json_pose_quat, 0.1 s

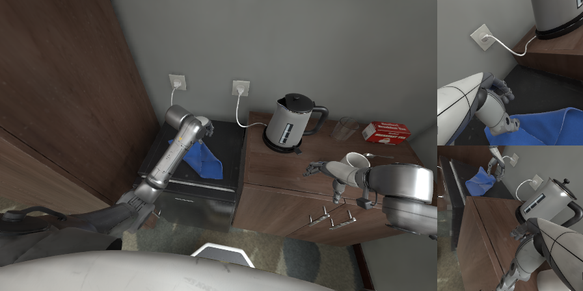R 429 -302 862, -4 -3 -100, 82 57 -5, 104, tips 9 -10 133, 25 112 135, 6 113 135, -11 113 131. L 621 164 815, 0 -1 -100, -93 37 0, 43, tips 14 -21 134, 25 -80 135, 7 -81 135, -11 -81 131. Base. Head 10 52. Camera 128 11 1414, 60 11 -79, 17 -99 0
{"right": {"position": [0.429, -0.302, 0.862], "rotation": [0.012, -0.462, -0.887, 0.022], "gripper": 0.104, "thumb": [0.009, -0.010, 0.133], "index": [0.025, 0.112, 0.135], "middle": [0.006, 0.113, 0.135], "ring": [-0.011, 0.113, 0.131]}, "left": {"position": [0.621, 0.164, 0.815], "rotation": [0.002, 0.561, -0.828, 0.002], "gripper": 0.043, "thumb": [0.014, -0.021, 0.134], "index": [0.025, -0.080, 0.135], "middle": [0.007, -0.081, 0.135], "ring": [-0.011, -0.081, 0.131]}, "base": [0.000, 0.000, 0.000], "head": [0.171, 0.908]}

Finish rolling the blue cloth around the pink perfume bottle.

{"right": {"position": [0.430, -0.302, 0.862], "middle": [0.007, 0.113, 0.135]}, "left": {"position": [0.605, 0.152, 0.813], "rotation": [0.001, 0.626, -0.780, 0.000], "thumb": [0.014, -0.022, 0.134], "index": [0.025, -0.081, 0.136], "middle": [0.006, -0.081, 0.135], "ring": [-0.011, -0.080, 0.131]}}
